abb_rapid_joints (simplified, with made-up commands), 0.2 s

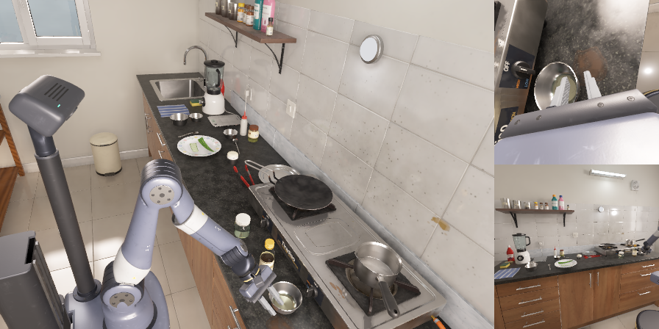R joints 10 25 114 -85 28 -45, 479 -182 42, 45 -55 -70, -88 -41 -24, 30. Torso joints 487. Base. Camera 85 -666 931, 39 76 -53, 91 -41 8
MoveAbsJ [10.5,25.3,114.3,-85.0,27.7,-44.8], v10, fine, tool0;
g_MoveTo 30.4;
Set_torso [487.2];
Set_base [0.0,0.0,0.0];

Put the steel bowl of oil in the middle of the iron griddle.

MoveAbsJ [10.4,25.2,114.2,-84.6,27.8,-45.2], v10, fine, tool0;
g_MoveTo 0.4;
Set_base [-0.1,-0.2,0.0];
